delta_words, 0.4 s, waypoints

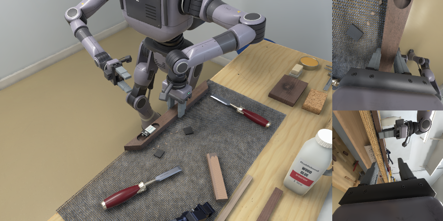R -158 628 797, 61 0 -79, 3 -100 2, 56. L 32 651 665, 0 100 0, -76 0 65, 37. Camera 677, -1 70 71, 100 1 0

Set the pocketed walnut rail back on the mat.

R near 1 tipright 1 L down 6 tipnear 1 close 37
